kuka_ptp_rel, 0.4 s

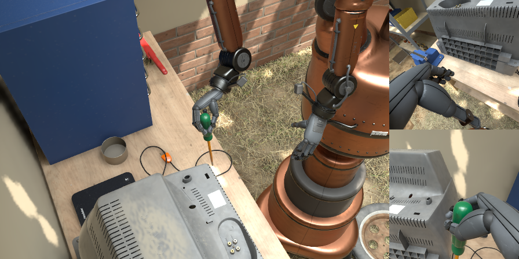R joints 79 44 22 134 -33 -55 28, 374 -406 369, 66 36 -66, 52 -85 5, 0, tips 13 35 101, 19 50 103, 6 45 103, -8 37 47. L joints -82 78 -27 124 12 -23 86, 290 -171 310, -7 -45 -89, -94 -27 21, 81, tips 13 10 103, 18 -89 104, 3 -89 105, -11 -90 102. Torso joints 525. Camera 1044 -200 1384, -53 -20 -82, -33 94 -1

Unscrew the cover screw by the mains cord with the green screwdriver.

R: PTP_REL {A1 -1.30, A2 4.80, A3 -0.58, A4 -2.90, A5 -6.12, A6 -3.96, A7 -4.04}
R: SET_thumb({thumb_x 1.4, thumb_y 2.8, thumb_z -1.6})
R: SET_index({index_x -0.4, index_y -2.9, index_z -1.0})
R: SET_middle({middle_x -0.5, middle_y 1.5, middle_z 2.6})
